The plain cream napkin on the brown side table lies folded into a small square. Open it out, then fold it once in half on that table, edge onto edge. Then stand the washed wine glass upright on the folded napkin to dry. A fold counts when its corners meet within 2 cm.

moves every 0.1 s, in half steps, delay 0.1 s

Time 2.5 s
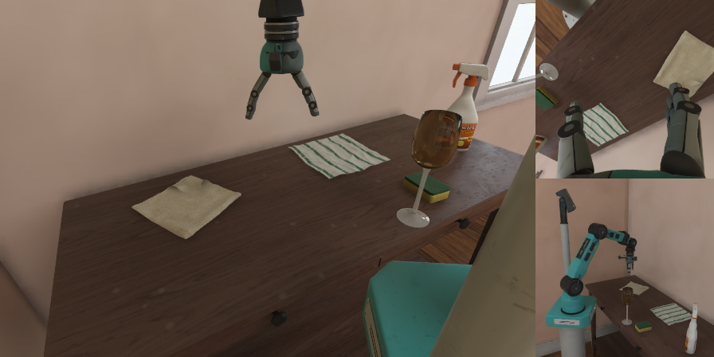C532 R507547390500600500401500511106t500436622i519562623m500562623r481562623

hold
Ri500502499r500502499
Ri500509496r500509496
Ri500512494r500512494
Ri500519488r500519488
Ri500515490r500515490
Ri500511492r500511492
Ri500506495r500506495
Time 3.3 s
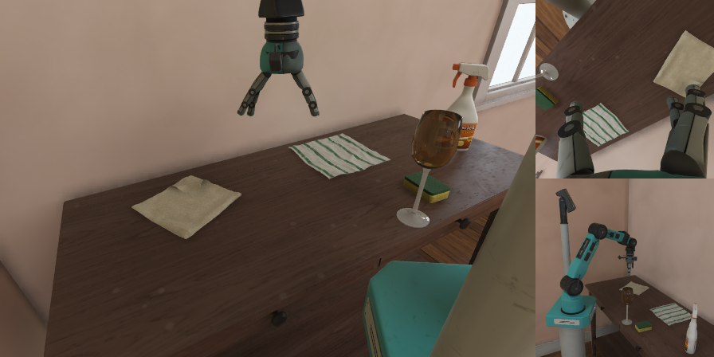C532 R507547390500600499401500512106t500436622i519581613m500562623r481581613

hold
hold
R491508503500502500500t500504500m500496500
R476522511500508500500t500507500m500493500
R461538520500514500500t500510500m500491500
R451548525500516500500t500511499m500490499
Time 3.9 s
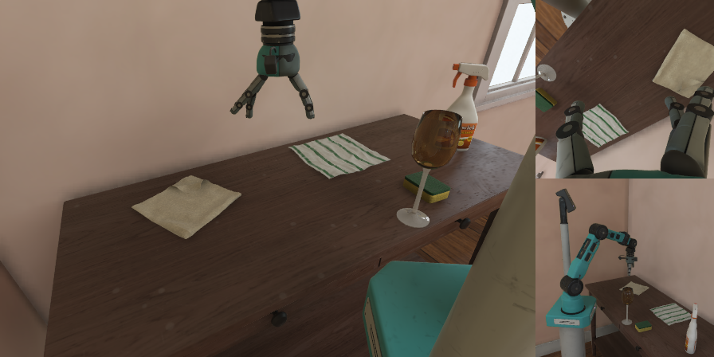C532 R504549391500600499401500514104t500440622i519586609m500558624r481586609

R443558530500518500500t500509499m500490499
R438562534500522500500t500508500m500489500
R432566535500522500500t500506500m500489500
R431566534500522500500t500506500m500489500
R433566533501522498500t500507500m500489500
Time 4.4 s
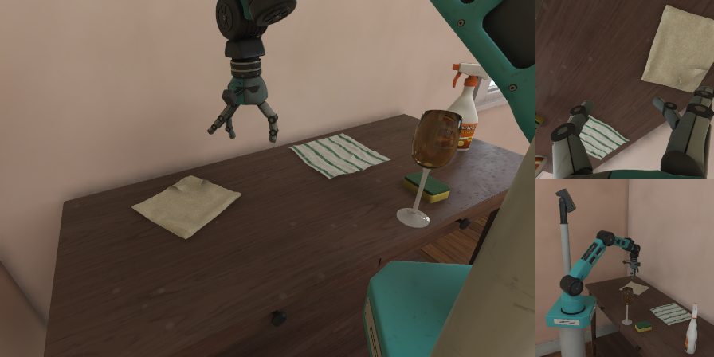C532 R488565399501600499405501532075t500452622i519586609m500542623r481586609

R433566533503522499500t500508500m500489500
R437568531502520501500t500508500m500495500
R444572528500518500500t500509500m500495500
R454576523500514500500t500508500m500496500
R466572519502510501500t500508500
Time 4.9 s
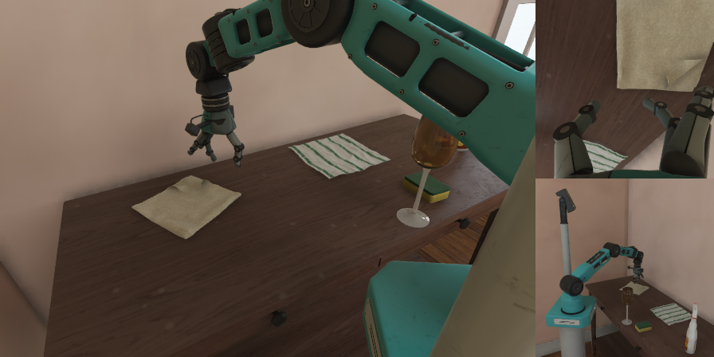C532 R471584408502600499414502551054t500462622i519586609m500530623r481586609

R477560514501508503500t500504500
R483548508t500504500
R492530505500502500500t500501500m500498500
R497512501t500507499i500499501m500490498r500499501
Rt500502500i500500499m500501500r500500499
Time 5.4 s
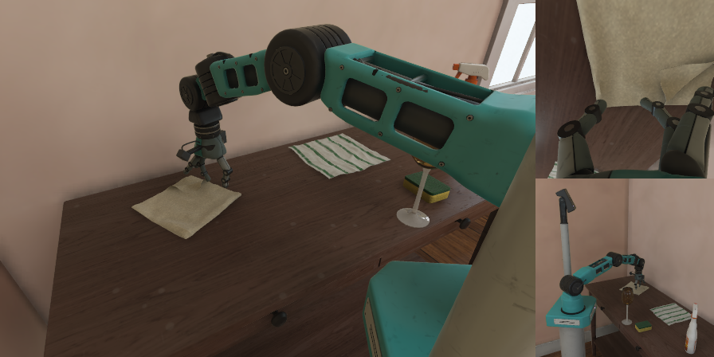C532 R465599411502600499417502556044t500468622i519586609m500527623r481586609

Rt500503499m500503500
Rt500501500
R499508502i500502498m500502500r500502498
R499522502i500502498r500502498
R500528500i500502498r500502498
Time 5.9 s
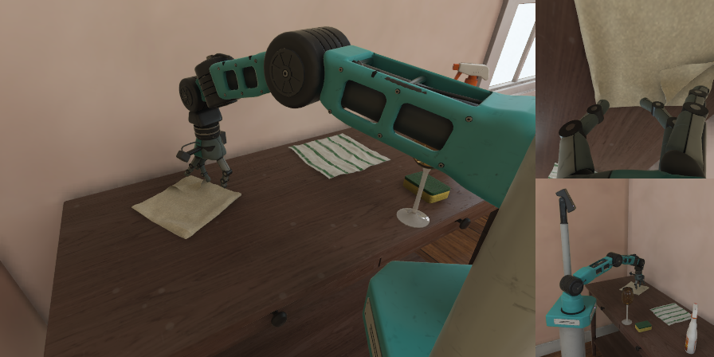C532 R464600411502600499417502556040t500472622i519583611m500527623r481583611

R500524500
R500518500i500502498r500502498
Ri500502498r500502498
Ri500502498r500502498
Ri500502498r500502498
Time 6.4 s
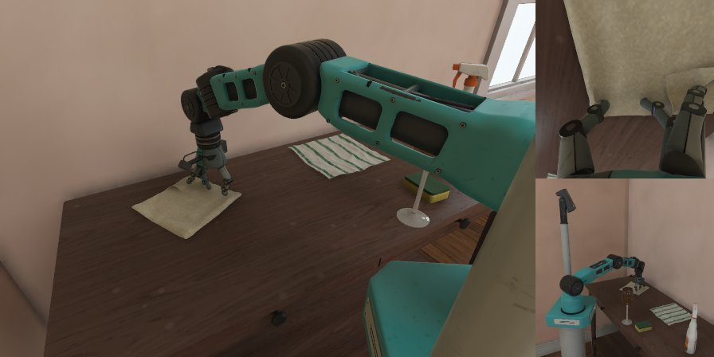C532 R464606411502600499417502556040t500472622i519581613m500527623r481581613

hold
R500502500
R500506500i500504497r500504497
R500510500
R500510500
R500510500i500503497r500503497
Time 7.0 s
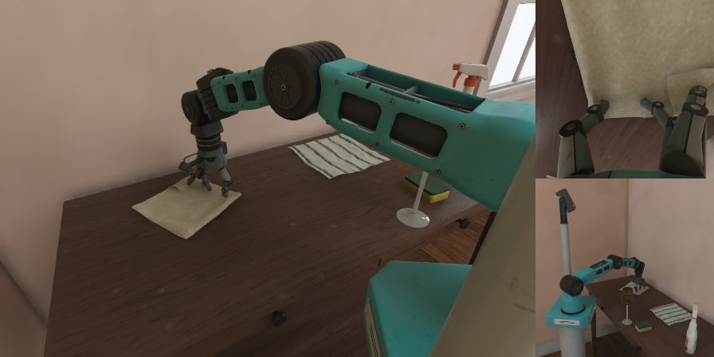C532 R464607411502600499417502556040t500472622i519582612m500527623r481582612

R500510500i500503497r500503497
R500510500i500503497r500503497
R500510500
R501512498
R500500500m500501501
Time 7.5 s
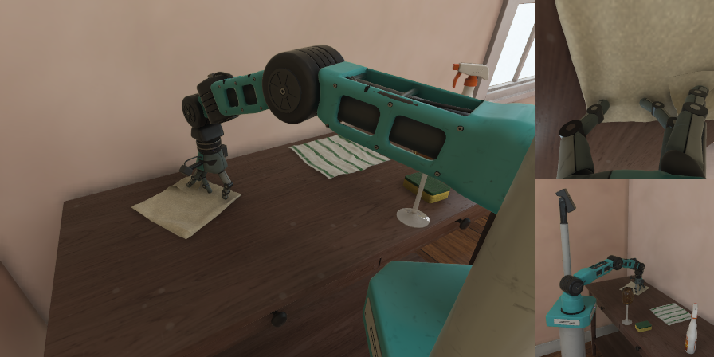C532 R464609412501600499417502556040t500472622i519583612m500526622r481583612

hold
hold
hold
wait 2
R501502498
R501506498502502501500
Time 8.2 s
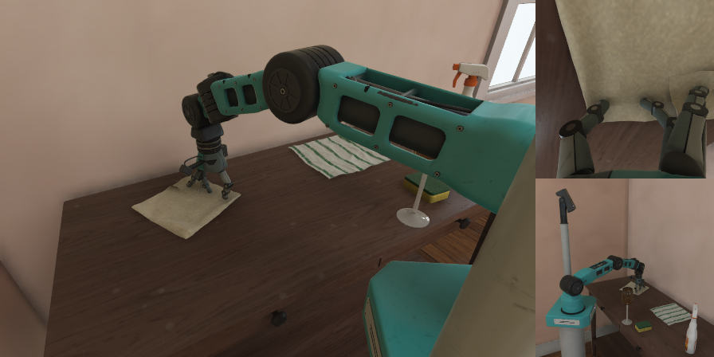C532 R464609412501600499417502556040t500472622i519583611m500526623r481583611

R501508498502502504500
R510508499502502504500
R522508502502506501500m500501501
R531508503500508500500t500499500
R536508504500508500500
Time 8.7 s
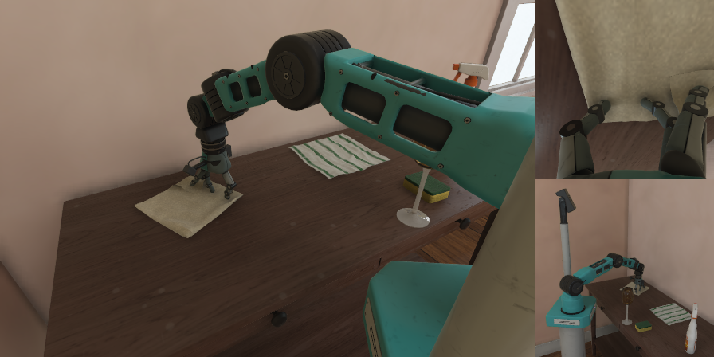C532 R467609412499600501419499559039t500474621i519583611m500528623r481583611

R537508505500510500500t500497501
R539508506498510499500m500499500
R540508504498510499500
R538510503500510500500t500496501m500498500
R538508503500510500500
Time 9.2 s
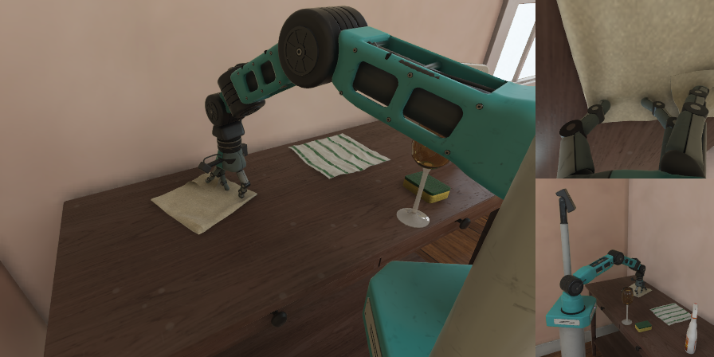C532 R477609413499600501425499566040t500473621i519583611m500528623r481583611

R540508504498510499500
R537508505500510500500t500496501
R538508503501510498500t500496501
R540508504501510498500
R538508503500510500500t500496501
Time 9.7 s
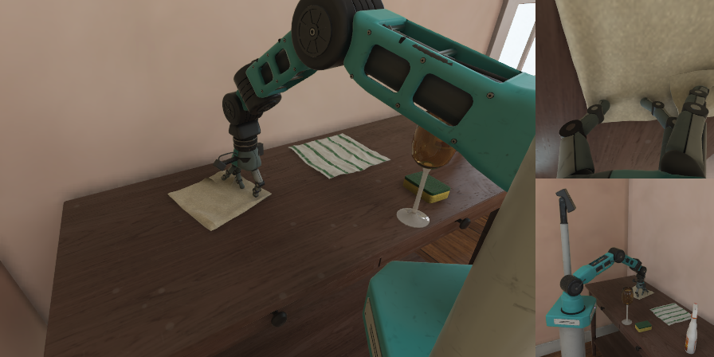C532 R486609414499600501431499573040t500473622i519583611m500527623r481583611

R537508505500510500500m500498500
R540508504500510500500m500498499
R538508503500510500500m500499499
R538508503500508500500t500496501
R539508506500508500500
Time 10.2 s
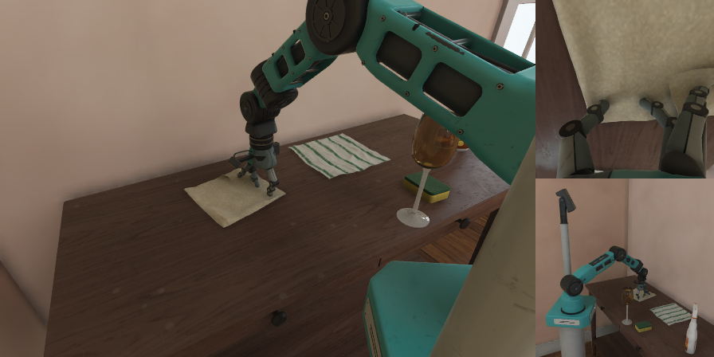C532 R496609415499600501438499579039t500472622i519583611m500525623r481583611

R537508505500510500500m500501501
R538508503500510500500
R538508503500510500500
R538508503502510501500m500501500
R540508504503510499500
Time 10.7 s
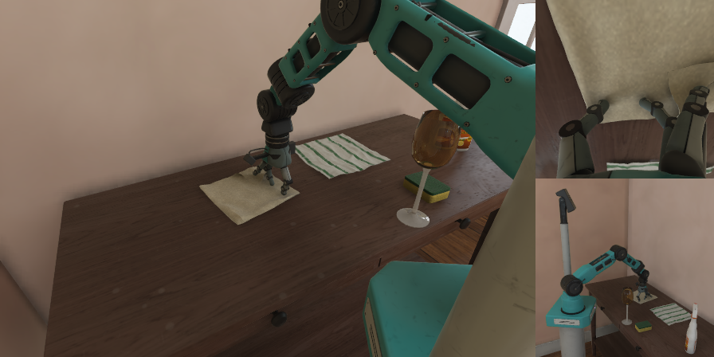C532 R506609417499600500446500584039t500472622i519583611m500526623r481583611

R540508504501508498500m500502500
R537508505500508500500
R536508504500510500500
R534508503500510500500t500497500
R524508503
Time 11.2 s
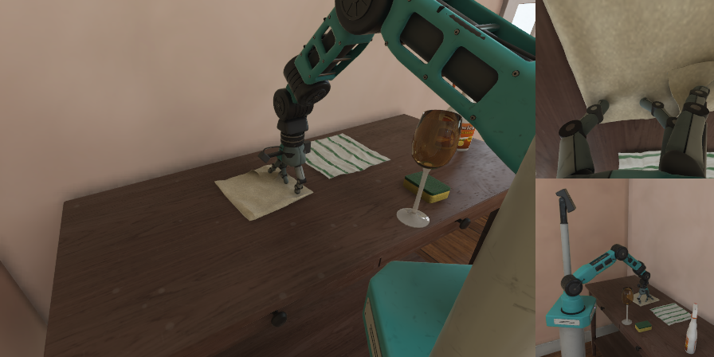C532 R515609418500600500453500589040t500472622i519583611m500526623r481583611

hold
R503506499m500502501
R503506499t500498501
R500500500500500500500m500501501
R497486505t500503500m500497500
R492472512503502499500t500508500m500495500
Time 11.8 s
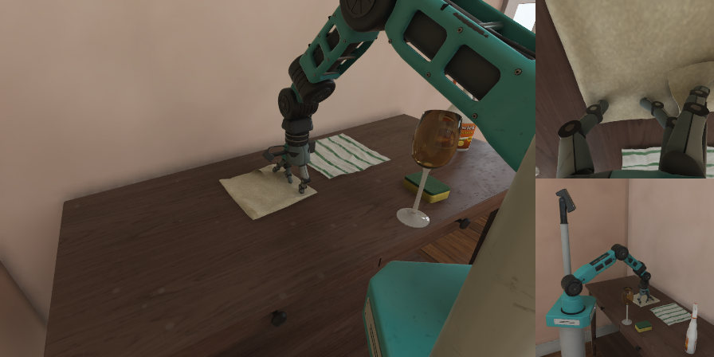C532 R517608418500600500455500589041t500470622i519583611m500526623r481583611

R477468525501504498500t500510500m500495500
R459472542498506499500t500505500m500495500
R450484551498508499500t500505500m500495500
R449494553498508499500t500511496i500502498m500483494r500502498
R457500544500508500500t500501500i500503498m500499500r500503498
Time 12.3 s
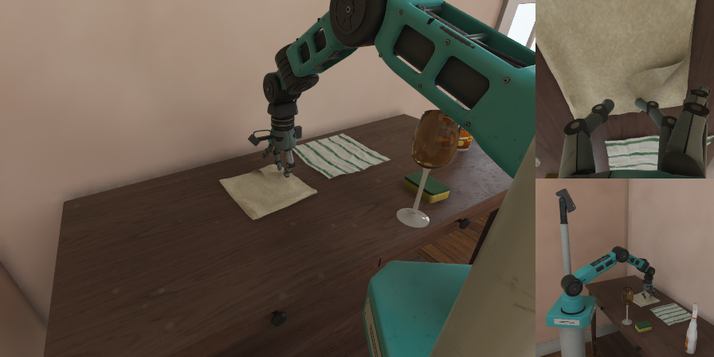C532 R508602428501600499460501591025t500479622i519584611m500519623r481584611

R469502533500506500500t500500501i500502498m500502501r500502498
R481500519t500498501i500503497r500503497
R494502506500502500500
R499500502i500501499r500501499
hold
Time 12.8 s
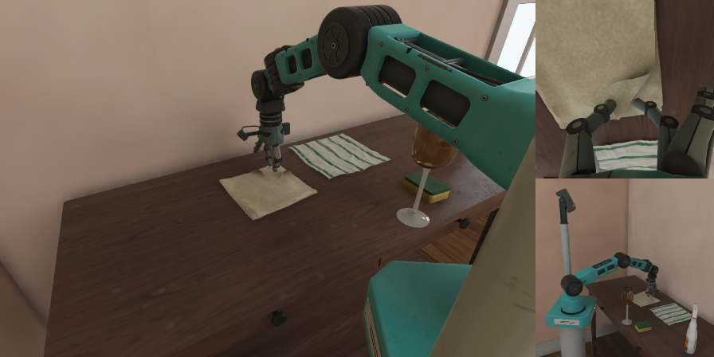C532 R502602434501600499463502593021t500481622i519586608m500517623r481586608

hold
R498506499500494500500
R498512499500488500500
R497518498498484499500
R498522496498482499500
R498522496500482500500
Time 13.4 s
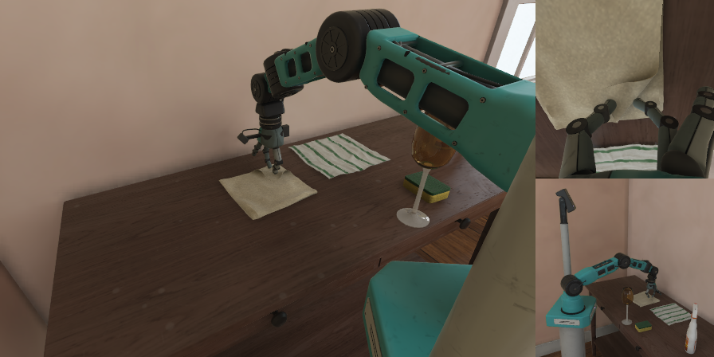C532 R502604434501600498456502590021t500481621i519586608m500517623r481586608

R497518498499484502500
R497512498499488502500
R500508500500492500500
R500504500
hold
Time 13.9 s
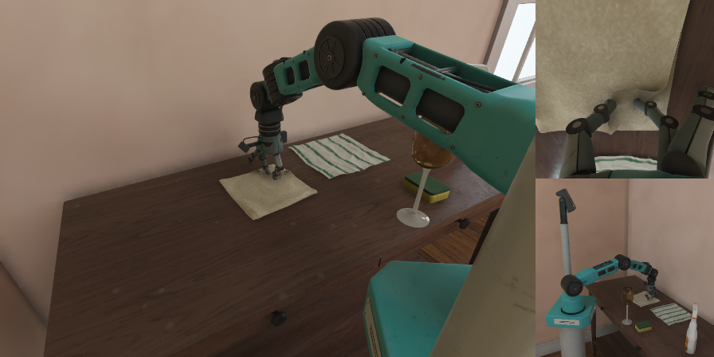C532 R501609433501600498445502583021t500481621i519586608m500517623r481586608

hold
Rt500502500m500498500
Rt500504500m500496500
hold
Rt500504500m500496500
Rt500504500m500496500
R500504500t500504500m500496500
Rt500505500m500496500
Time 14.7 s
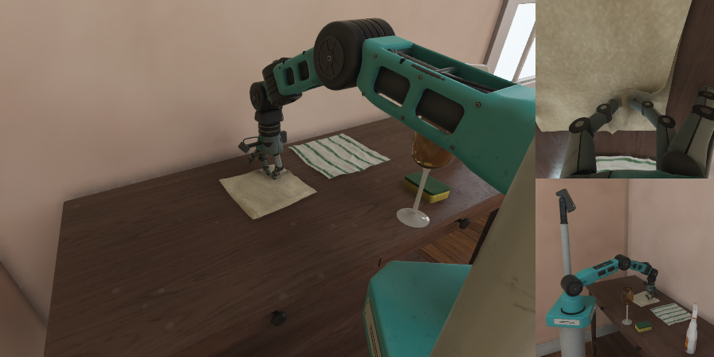C532 R501609433501600498444502583013t500485622i519586608m500513623r481586608

Rm500496500
R501502498t500505500m500496500
Rt500505500m500496500
Rt500505500m500496500
Rt500505500m500496500
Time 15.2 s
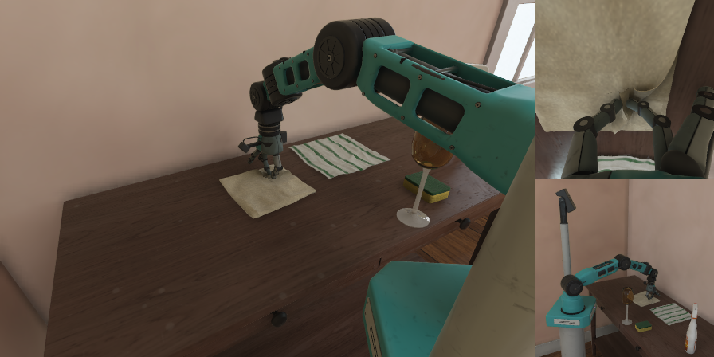C532 R501609433501600498444503583004t500490622i519586608m500508623r481586608

Rt500505500m500495500
Rt500501500m500495500
Rm500494499
Rt500504498m500495498
R500502500t500508497i500496503m500491496r500496503
Ri500495504r500495504
Ri500495504m500491496r500495504
Ri500496503r500496503
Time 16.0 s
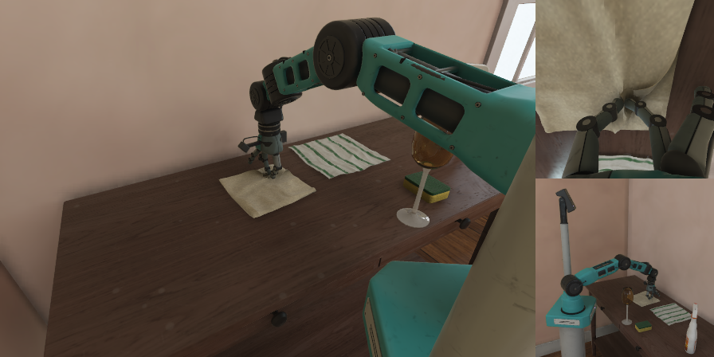C532 R501608433501600498444502583000t500491623i519583611m500505624r481583611

Ri500495503r500495503
Ri500495503r500495503
hold
R501494498500498500500
R505480492500496500500i500499501r500499501
R510466488498494499500i500499501r500499501
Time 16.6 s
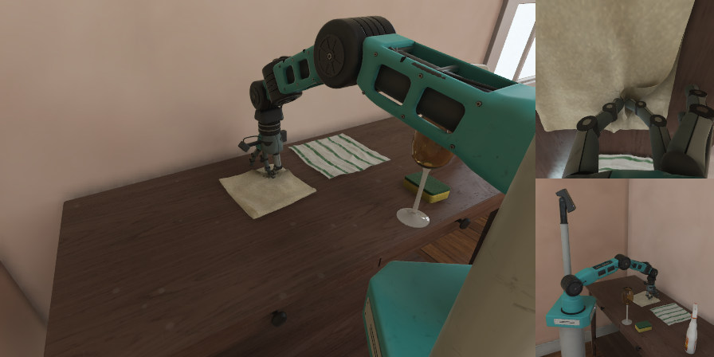C532 R501607433501600498443503582000t500491623i519576615m500506624r481576615

R511460486498492499500
R509466487500492500500i500498502r500498502
R504482493i500498502r500498502
Ri500497502r500497502
hold
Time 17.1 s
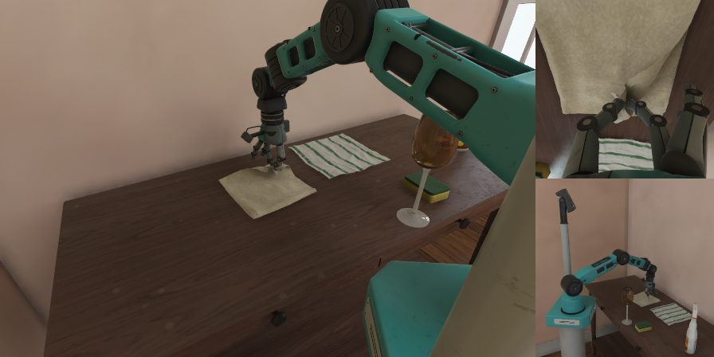C532 R503600430502600498439503579000t500491623i519574617m500506624r481574617

hold
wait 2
R505488496499492497500
R510474492499484497500
R514462490499476497500
R519456486498470496500
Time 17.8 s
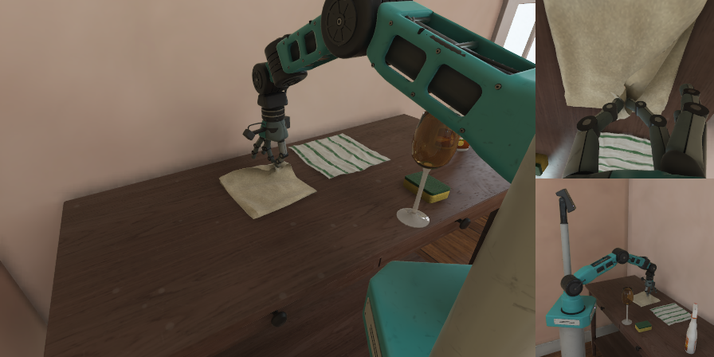C532 R505596429503600497433504574000t500491623i519572618m500506624r481572618

R524460477496466495500
R528466471496464495500
R531470467498464496500
R530474465498464496500
R531478463496464495500
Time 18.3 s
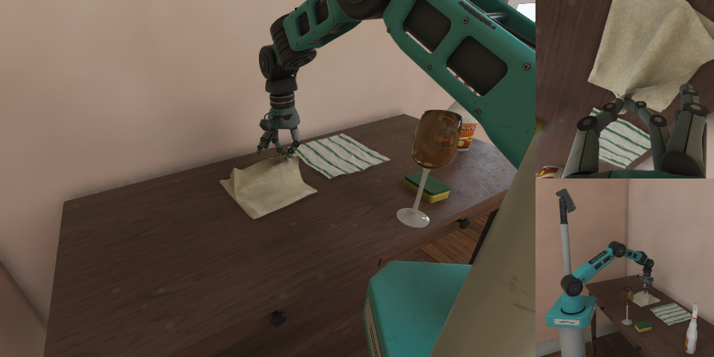C532 R512586421508600497412508547000t500491623i519573618m500506624r481572618

R532484461496462495500
R532490461498462496500
R532492461498464496500
R530494460496464495500
R530496460496464495500
